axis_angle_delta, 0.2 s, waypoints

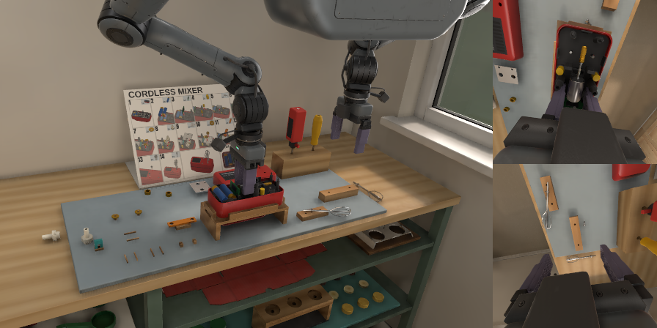R 254 -257 201, 0 0 -100, 100 5 0, 94. L 229 72 126, 0 0 -100, -100 -4 0, 36. Base. Camera -599 491 642, 80 -41 -44, -42 -91 7

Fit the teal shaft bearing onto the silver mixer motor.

right position: 0.1 0.0 0.0; rotation: -0.66 0.12 -0.74 0.2
left position: 0.0 0.0 0.1; rotation: 0.26 -0.45 -0.86 0.2; gripper: 3.1
base: 0.0 0.0 0.0
